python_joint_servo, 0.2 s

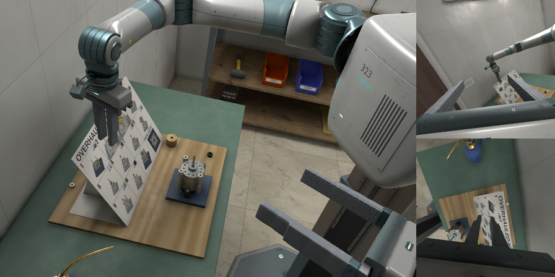R joints 82 43 -80 93 -95 94 12, 648 -272 1112, -1 0 -100, 61 -79 -1, 25. L joints 29 27 24 143 -85 85 -15, 460 189 1391, 48 -87 -7, -85 -45 -27, 128. Torso joints 876. Base. Camera 730 433 1783, -34 -65 -68, -93 35 13
right.servo_j([1.430, 0.751, -1.403, 1.630, -1.666, 1.646, 0.210])
right.gripper.move(0.025)
left.servo_j([0.515, 0.464, 0.423, 2.504, -1.478, 1.484, -0.262])
left.gripper.move(0.128)
torso.move(0.876)
base.move(0.000, 0.000, 0.000)

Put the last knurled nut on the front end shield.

right.servo_j([1.464, 0.740, -1.408, 1.433, -1.665, 1.646, -0.245])
left.servo_j([0.516, 0.465, 0.422, 2.503, -1.477, 1.484, -0.262])
